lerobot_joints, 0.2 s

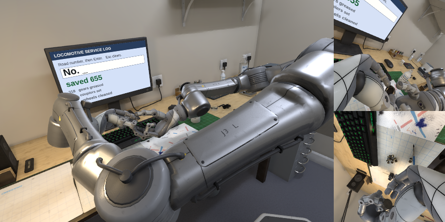R joints 67 -6 -65 68 -147 22 31, 523 449 196, 34 87 35, 7 35 -93, 39, tips 14 23 134, 25 78 135, 7 78 135, -11 44 72. L joints 13 71 -1 82 139 -79 2, 523 453 199, -34 -87 -35, -94 34 6, 9, tips 17 -33 122, 18 -69 123, 7 -48 69, -11 -45 62. Torso joints 675. Camera -21 658 505, 76 -48 -44, -56 -83 -8
{"right_j1.pos": 67.4, "right_j2.pos": -6.5, "right_j3.pos": -65.2, "right_j4.pos": 68.1, "right_j5.pos": -147.5, "right_j6.pos": 22.4, "right_j7.pos": 30.8, "right_grip.pos": 37, "right_thumb_x.pos": 14.1, "right_thumb_y.pos": 23.3, "right_thumb_z.pos": 134.0, "right_index_x.pos": 25.5, "right_index_y.pos": 78.0, "right_index_z.pos": 135.2, "right_middle_x.pos": 6.6, "right_middle_y.pos": 78.1, "right_middle_z.pos": 135.0, "right_ring_x.pos": -10.9, "right_ring_y.pos": 43.7, "right_ring_z.pos": 71.7, "left_j1.pos": 12.6, "left_j2.pos": 71.0, "left_j3.pos": -1.3, "left_j4.pos": 82.1, "left_j5.pos": 139.4, "left_j6.pos": -78.8, "left_j7.pos": 2.4, "left_grip.pos": 9, "left_thumb_x.pos": 16.8, "left_thumb_y.pos": -32.9, "left_thumb_z.pos": 122.0, "left_index_x.pos": 18.4, "left_index_y.pos": -68.6, "left_index_z.pos": 123.2, "left_middle_x.pos": 6.8, "left_middle_y.pos": -48.0, "left_middle_z.pos": 69.3, "left_ring_x.pos": -10.6, "left_ring_y.pos": -45.5, "left_ring_z.pos": 62.1, "t1.pos": 675.0}

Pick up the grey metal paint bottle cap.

{"right_j1.pos": 67.6, "right_j2.pos": -6.4, "right_j3.pos": -65.3, "right_j4.pos": 68.2, "right_j5.pos": -147.5, "right_j6.pos": 22.4, "right_j7.pos": 31.0, "right_grip.pos": 33, "right_thumb_x.pos": 15.1, "right_thumb_y.pos": 27.3, "right_thumb_z.pos": 134.0, "right_index_x.pos": 25.5, "right_index_y.pos": 75.0, "right_index_z.pos": 135.2, "right_middle_x.pos": 6.6, "right_middle_y.pos": 75.1, "right_middle_z.pos": 135.0, "right_ring_x.pos": -11.4, "right_ring_y.pos": 43.2, "right_ring_z.pos": 71.2, "left_j1.pos": 12.6, "left_j2.pos": 71.0, "left_j3.pos": -1.3, "left_j4.pos": 82.1, "left_j5.pos": 139.4, "left_j6.pos": -78.8, "left_j7.pos": 2.4, "left_grip.pos": 0, "left_thumb_x.pos": 16.7, "left_thumb_y.pos": -37.5, "left_thumb_z.pos": 120.6, "left_index_x.pos": 19.0, "left_index_y.pos": -64.5, "left_index_z.pos": 121.8, "left_middle_x.pos": 6.7, "left_middle_y.pos": -48.0, "left_middle_z.pos": 69.2, "left_ring_x.pos": -10.6, "left_ring_y.pos": -45.5, "left_ring_z.pos": 62.1, "t1.pos": 674.9}
